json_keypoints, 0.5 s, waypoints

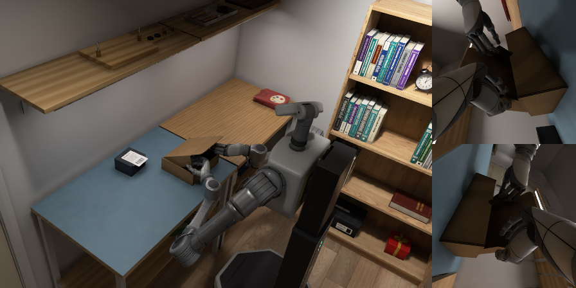R 517 -143 899, 98 -7 -18, 12 94 32, 34, tips 14 24 134, 24 74 135, 6 75 135, -11 75 131. L 541 52 893, 98 4 -18, -8 96 -25, 1, tips 16 -35 134, 24 -53 134, 6 -53 136, -11 -57 131. Base. Camera -305 1283 2161, 40 -69 -60, -82 -56 10
{"right": {"points": [398.8, -134.6, 920.6, 513.2, -168.0, 889.9, 519.9, -117.1, 907.4], "thumb": [14.2, 24.3, 134.2], "index": [24.5, 74.2, 135.3], "middle": [6.1, 75.2, 135.0], "ring": [-11.1, 75.4, 130.9]}, "left": {"points": [423.0, 46.8, 914.1, 540.1, 61.8, 890.1, 541.9, 41.4, 895.4], "thumb": [16.1, -35.4, 134.0], "index": [23.6, -52.5, 133.7], "middle": [6.4, -52.8, 135.7], "ring": [-10.9, -56.7, 131.2]}, "base": [0.0, 0.0, 0.000]}

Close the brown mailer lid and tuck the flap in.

{"right": {"points": [359.7, -141.7, 924.5, 474.2, -174.1, 894.2, 480.6, -125.2, 911.0], "thumb": [14.5, 26.2, 133.9], "index": [24.4, 74.3, 135.3], "middle": [6.0, 75.2, 134.9], "ring": [-11.0, 75.5, 130.8]}, "left": {"points": [423.1, 46.6, 914.0, 540.2, 61.1, 890.0, 542.0, 41.8, 895.2], "thumb": [15.1, -41.4, 132.0], "middle": [6.4, -47.9, 132.7], "ring": [-11.0, -55.9, 130.9]}, "base": [0.0, -0.1, 0.000]}
